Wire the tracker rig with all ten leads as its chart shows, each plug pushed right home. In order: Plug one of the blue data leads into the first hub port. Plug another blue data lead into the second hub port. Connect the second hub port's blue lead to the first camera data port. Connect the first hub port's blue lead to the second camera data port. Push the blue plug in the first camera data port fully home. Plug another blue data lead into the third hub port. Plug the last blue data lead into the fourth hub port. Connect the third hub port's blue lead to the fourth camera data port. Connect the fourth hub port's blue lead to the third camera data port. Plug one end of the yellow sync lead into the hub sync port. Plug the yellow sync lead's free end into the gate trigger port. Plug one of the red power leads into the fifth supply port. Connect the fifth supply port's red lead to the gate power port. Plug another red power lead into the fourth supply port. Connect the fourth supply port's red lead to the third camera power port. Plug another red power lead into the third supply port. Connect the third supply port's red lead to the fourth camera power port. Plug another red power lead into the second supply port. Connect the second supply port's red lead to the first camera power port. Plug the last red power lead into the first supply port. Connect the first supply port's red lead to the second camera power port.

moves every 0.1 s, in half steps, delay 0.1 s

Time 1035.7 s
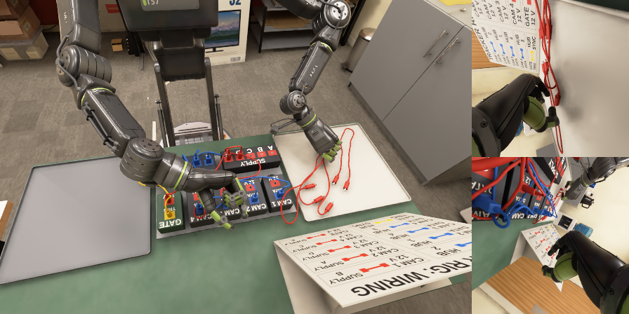C555 R506611290556540428572520567013t515527624i515567625m506543574r490541566l478539559e415579365 L587649362573566517477500597014t517473606i517433607m506457574r490460566l479460559e576577437

L497514502
L498508501
L498504504
L497500502
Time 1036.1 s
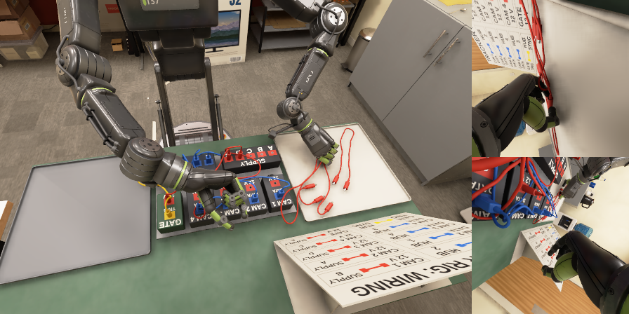C555 R506611290556540427572520567013t515527624i515567625m506543574r490541566l478539559e415579365 L587652363574565517477500597014t517473606i517433607m506457574r490460566l479460559e576577436

hold
hold
L498502501i500500501
L498504501
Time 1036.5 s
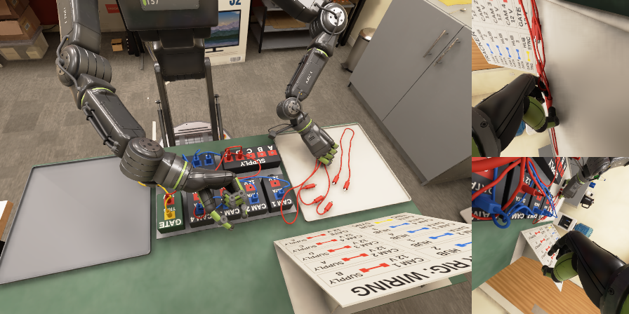C555 R506611290556540427572520567013t515527624i515567625m506543574r490541566l478539559e415579365 L587652363574565517477500597014t517473606i517433607m506457574r490460566l479460559e576578436

hold
Lt502500501
hold
hold
Lt502495500i501505500
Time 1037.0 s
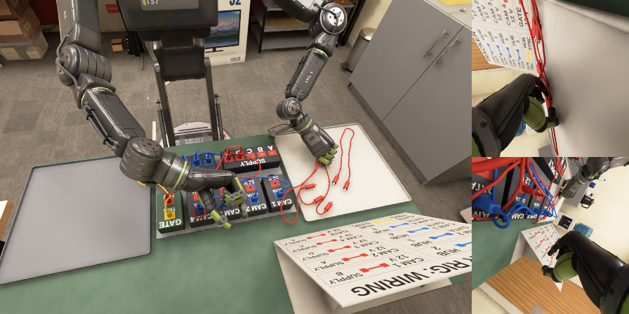C555 R506611290556540427572520567013t515527624i515567625m506543574r490541566l478539559e416579365 L587652363574565517477500597013t516473606i517433608m506457574r490460566l479460559e575578436

Lt501495500
hold
Li501505500
L499504506502500499500t501498500i501505500
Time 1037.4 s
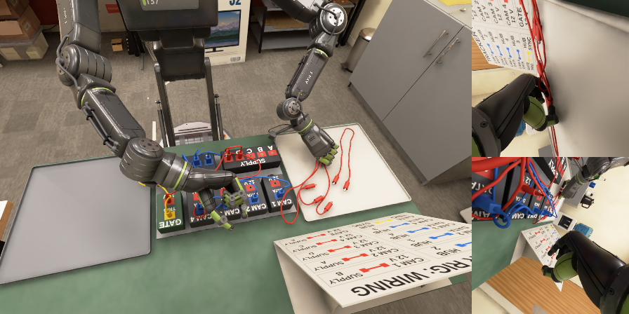C555 R506611290556540428572520567013t515527624i515567625m506543574r490541566l478539559e416579365 L587652362574565517477501597008t517469606i518436608m506457574r490460566l479460559e575578436

Lt501502500i501505500
Lt501504500i501506499
L498506508
Lt500502500i501506499
Lt500498499i500503498
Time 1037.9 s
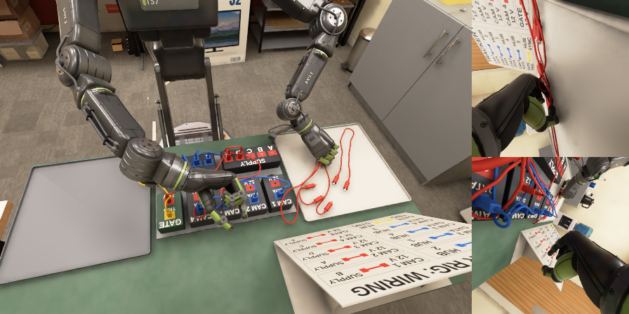C555 R506611290556540427572520567013t515527624i515567625m506543574r490541566l478539559e415579365 L587652362575564517477501597009t517472606i518438608m506457574r490460566l479460559e575578435

Lt501492498i502508496m500500497r500500497l500500498
Lt501487495i502513493
L497504507t502487495i503513493m500500497r500500497l501500497
L496500505i502511495m500500497r500500497
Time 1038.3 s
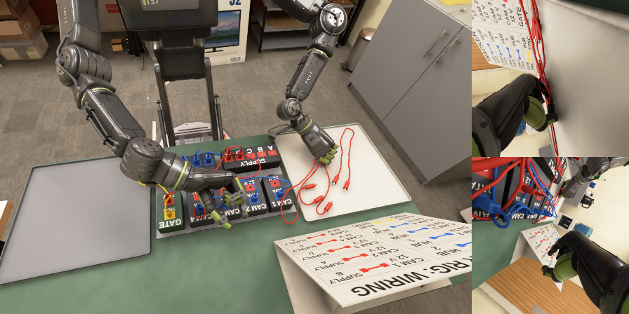C555 R506611290556540428572520567013t515527624i515567625m506543574r490541566l478539559e415579365 L587652362575564517477501597002t517466605i518442606m507457572r490460564l478460557e575578436

L498494504t501489495m500500497r500500497l501499498
L498486504t501489495i502513494m500500497r500500497l500500498
L499474503t501490495i502512495m500500497r500500497l500500498
L498464501t501493497i501508497m500500497l500500498
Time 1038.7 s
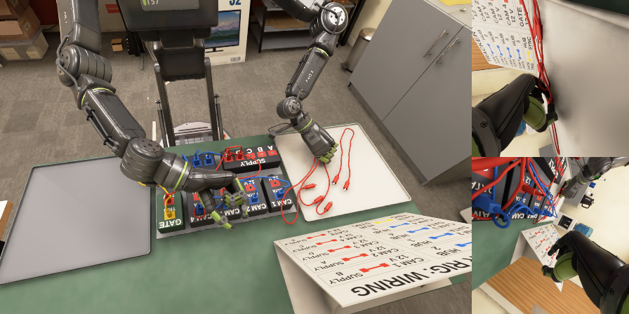C555 R506611290556540428572520567013t515527624i515567625m506543574r490541566l478539559e415579365 L587650363574564517477500597001t518466606i520442607m507457568r490460560l479460555e576577436

L498466501t500495498i499507497m500500497r500499497l500499498
L498472501m500500497l500499498
L498482501l500499498
Lm500499498r499499499
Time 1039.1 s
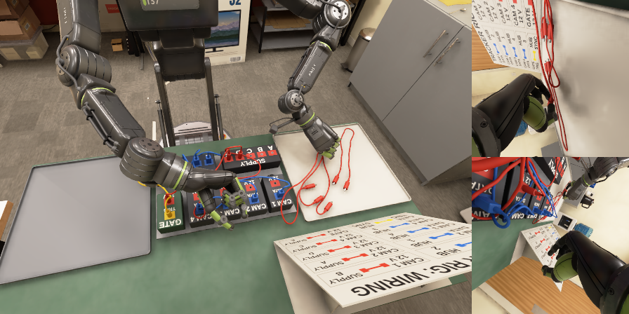C555 R506611290556540427572520567013t515527624i515567625m506543574r490541566l478539559e415579365 L587644363575564517477500597002t518466607i518443608m507457564r491459557l479459552e577575438

hold
hold
L493482493498498504500t501494497r500499499
L487464482496494509500
L480442468496492517500
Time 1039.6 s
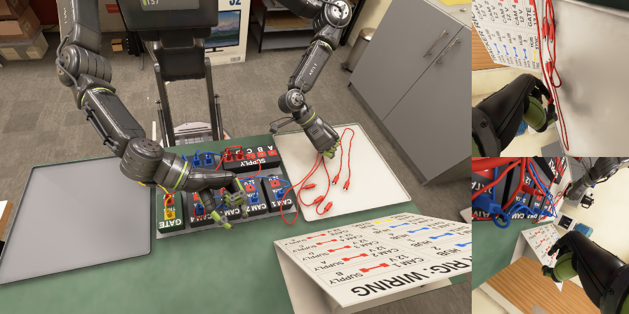C555 R506611290556540428572520567013t515527624i515567625m506543574r490541566l478539559e415579365 L587643362574565517477500597002t518466607i518443608m507456563r490458557l478459551e578574437

L474424455495490522500e500474474
L471416450491488524500e499472468
L470414448491486524500
L469422453490486525500
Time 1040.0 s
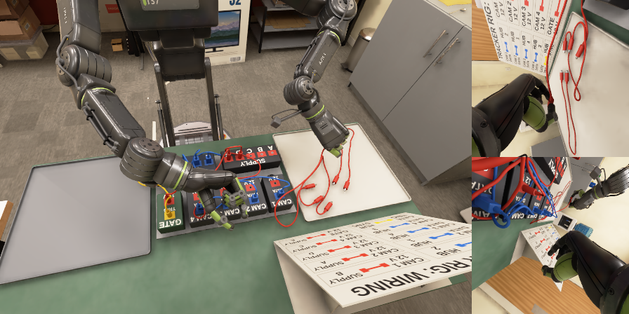C555 R506611290556540428572520567013t515527624i515567625m506543574r490541566l478539559e415579365 L581627351560578519468501595002t518466607i518443608m507456563r490458556l478459551e578568431

R499494506 L465432458488486526500
R505490516503496498500 L464456468488484526500
R512484528509490495500 L459478476486484527500
R526474545514484489500 L458490481485484528500
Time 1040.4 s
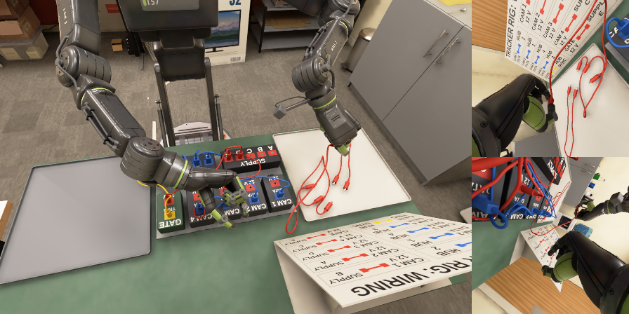C555 R507611291557541429571519568013t515527624i515567625m506543574r490541566l478539559e415579365 L574616343543588518459501591002t518466607i518443608m507456563r490458556l478459551e576566427

R536464562517480485500 L457494484485484528500
R543462572518476484500 L456496485484484527500
R543462572517474482500 L454496486482484528500
R543460572516472481500e525490503 L451498490481484526500e496508498
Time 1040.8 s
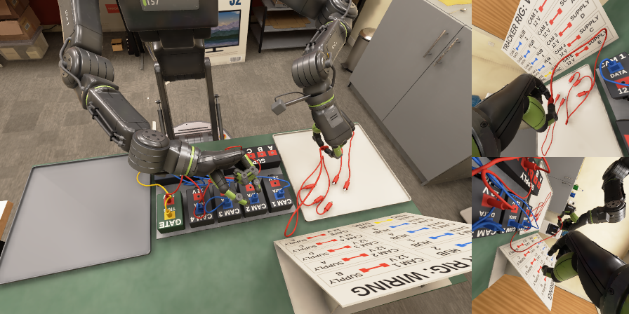C555 R515605304570542443562504579013t515527624i515567625m506543574r490541566l478539559e417580366 L564615339521597511448502585002t518466607i518443608m507456563r490458556l478459551e575568424

R544460574516472481500e522482498 L451496497480484524500
R543462570513474480500e524480497 L448498507480482524500
R540466569512476481500e528482499 L444498516480482524500
R531470554509480485500e527482502 L440498521479482523500
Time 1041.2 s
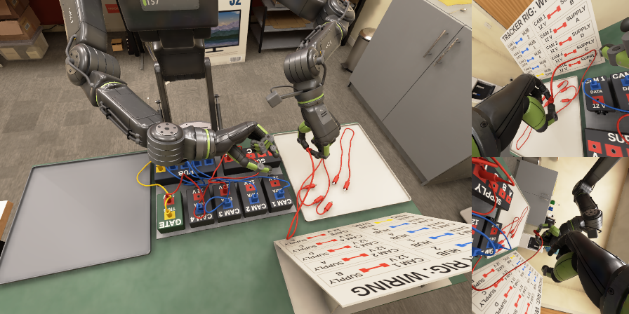C555 R525597320586537464543486589013t515527624i515567625m506543574r490541566l478539559e421578366 L552615337501600498437502577002t518466607i518443608m507456563r490458556l478459551e574571425

R519480535505486490500e524484501 L438496522478482521500
R509490518503494493500 L438500522478480521500
R500494507501498497500 L440498521478480521500
L438500522477482519500
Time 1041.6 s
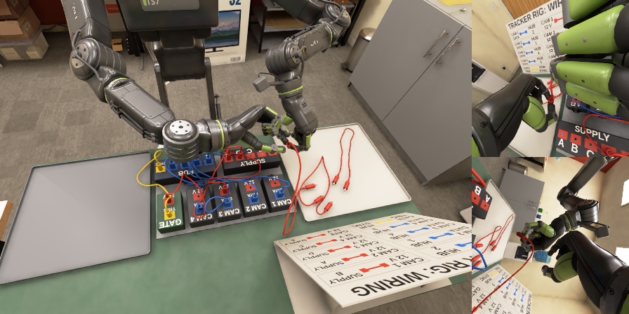C555 R531592329592531475532479592013t515527624i515567625m506543574r490541566l478539559e424576366 L539615341486597480426503567002t518466607i518443608m507456563r490458556l478459551e574575429

L439502523476482517500
L442508524477482516500
L447514521477482516500
L461530517478484514500e481536512
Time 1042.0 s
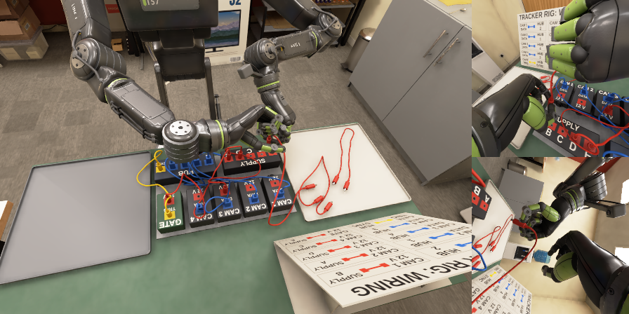C555 R531592329592531475532479592013t515527624i515567625m506543574r490541566l478539559e425576367 L526616345477589461417503555002t518466607i518443608m507456563r490458556l478459551e571583430

L473548517479486511500e484536519
L481558514480486510500e483538525
L485558514484488508500e483538525
L490544511487492506500e486528518
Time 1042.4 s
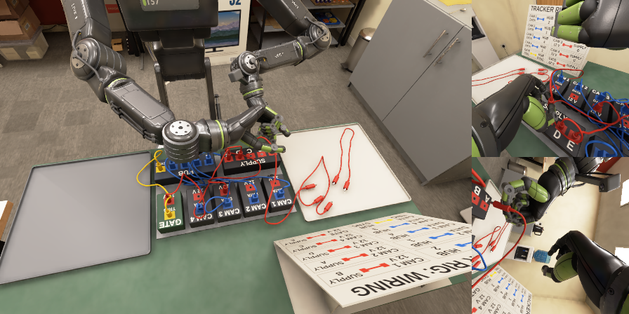C555 R531592329592531475532479592013t515527624i515567625m506543574r490541566l478539559e425576367 L519625347475579444410503544002t518466607i518443608m507456563r490458556l478459551e567591434

L493528507490494504500
L495512503
hold
L497498502500500500500
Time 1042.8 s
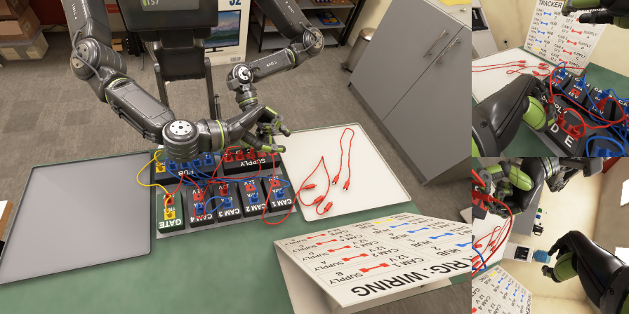C555 R531592329592531475532479592013t515527624i515567625m506543574r490541566l478539559e425576367 L518632348476574438408503540002t518466607i518443608m507456563r490458556l478459551e565596437

hold
L499498503
L498502504498500501500
L497508507497500502500
L497510507495500503500
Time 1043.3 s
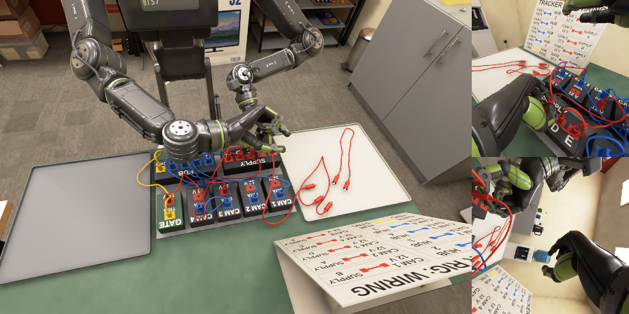C555 R531592329592531475532479592013t515527624i515567625m506543574r490541566l478539559e425576367 L518633349475573437408503540002t518466607i518443608m507456563r490458556l478459551e565596438

L499508506494500501500
L498504504
hold
hold
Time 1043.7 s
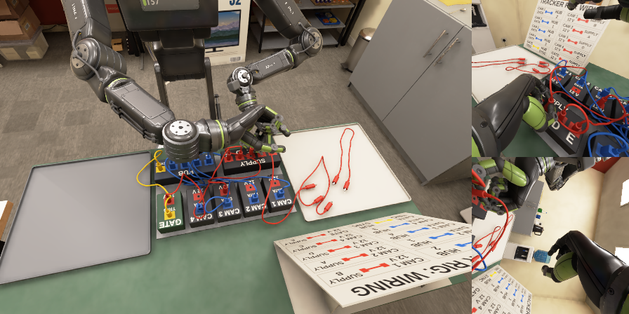C555 R531592329592531475532479592013t515527624i515567625m506543574r490541566l478539559e425576367 L518635349474571435408503540002t518466607i518443608m507456563r490458556l478459551e565597440

L498498501
L498500501
L499502503
L499502503
L498502501
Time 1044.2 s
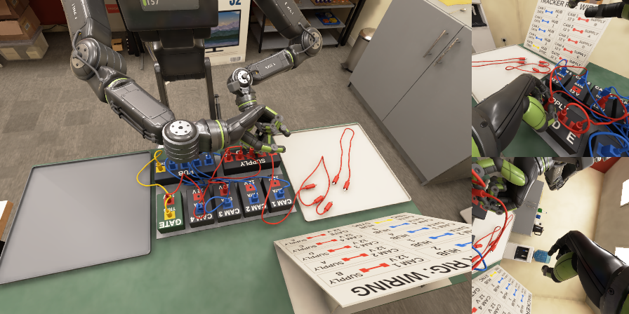C555 R531592329592531475532479592013t515527624i515567625m506543574r490541566l478539559e425576367 L518635350474571435408503539002t518466607i518443608m507456563r490458556l478459551e564597440

hold
hold
hold
L497500502
Lt500493496i502508496m500499500r500499500l500499500
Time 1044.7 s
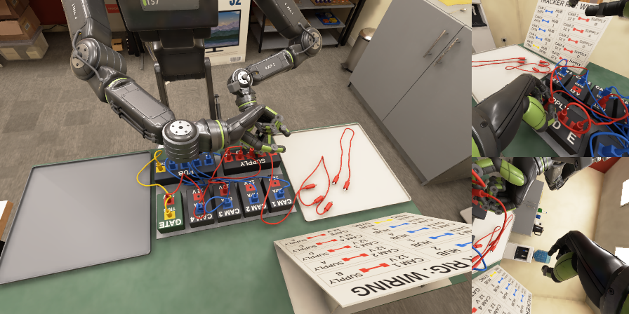C555 R531592329592531475532479592013t515527624i515567625m506543574r490541566l478539559e425576367 L518636350474571435408503539002t518466607i518443608m507456563r490458556l478459551e564597440

L497502502
Lt500491495i502509495
L498502501t500492496
L498504501t500490495i501510494
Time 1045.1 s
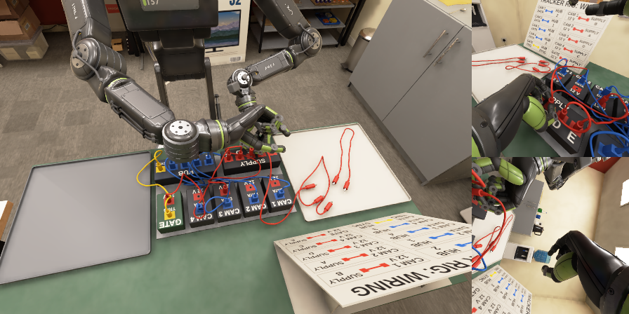C555 R531592329592531475532479592013t515527624i515567625m506543574r490541566l478539559e425576367 L518636350474571435408503540002t518466606i519443608m507455563r490457556l478458551e564598440

Lt501488494i502512493
Lt501487493i502513492
Lt501485492i502515491
Lt502484491i501516489
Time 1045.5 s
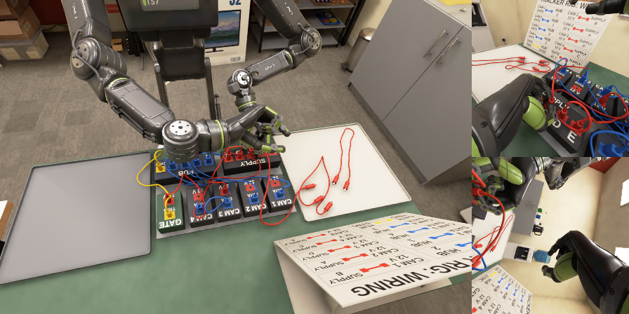C555 R531592329592531475532479592013t515527624i515567625m506543574r490541566l478539559e425576367 L518636350474571435408503540002t517466606i520443608m507455563r490457556l478458551e564598440

hold
hold
hold
L499504503
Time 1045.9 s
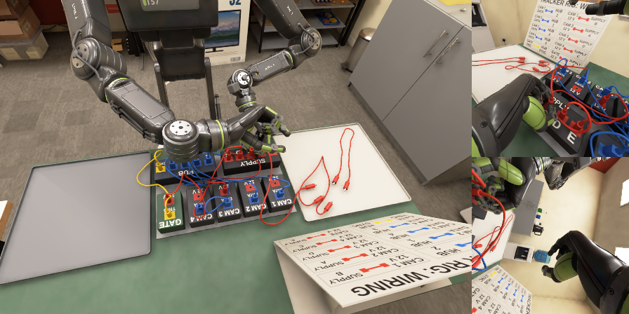C555 R531592329592531475532479592013t515527624i515567625m506543574r490541566l478539559e425576367 L518636349474571435408503540002t517466606i519443608m507455563r490457556l478458551e564598440

L499506503
hold
L497506502502500499500
hold
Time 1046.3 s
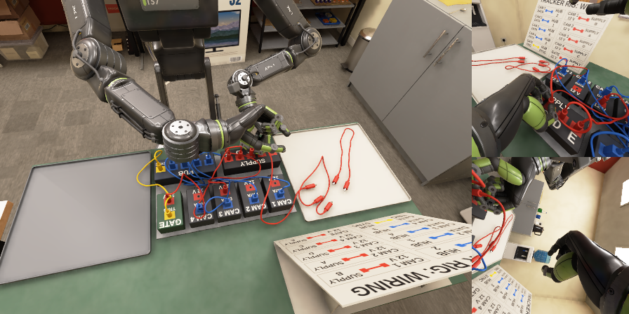C555 R531592329592531475532479592013t515527624i515567625m506543574r490541566l478539559e425576367 L518636350474571435408503540002t518466607i519443608m507455563r490457556l478458551e564598441

hold
L498502501
L498500501
hold
hold
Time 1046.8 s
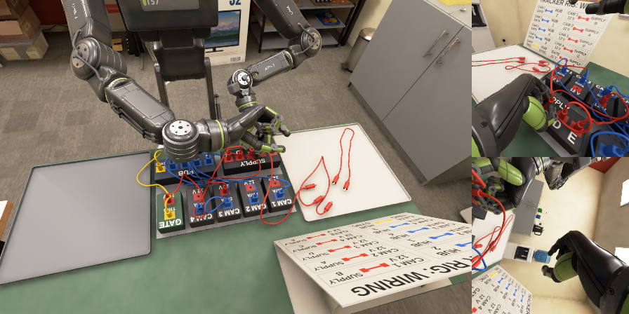C555 R531592329592531475532479592013t515527624i515567625m506543574r490541566l478539559e425576367 L518636349474572435408503540002t518466607i519443608m507455563r490457556l478458551e564598440

Lt501491495i502509495
Lt500499500i500501500
L497502499t500502500i500498500
L497504499t500504500i499496500
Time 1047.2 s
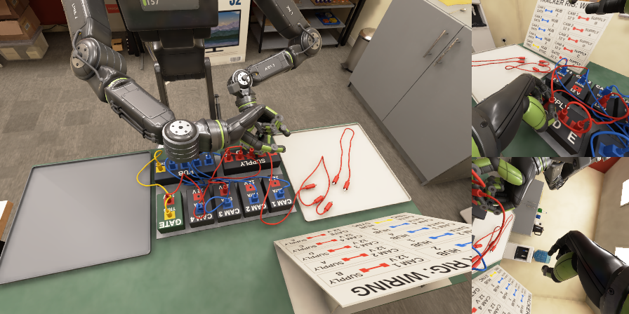C555 R531592329592531475532479592013t515527624i515567625m506543574r490541566l478539559e425576367 L518636349474572435408503540003t518466607i519443608m507455563r490457556l478458551e564598440

L497504499
L497500499t499501500i499496500m500501504r500501502l501502502
Lm500502507r500503504l500501503
Lt500498500m500502507r500502506l501502505
